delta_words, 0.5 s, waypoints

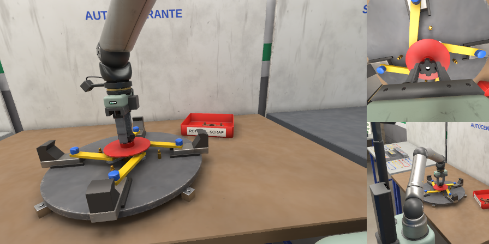R -173 182 479, 0 100 0, -1 0 100, 42. Camera 287, -1 30 95, 100 5 0

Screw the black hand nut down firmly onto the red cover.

R away 1 cw 6 open 17
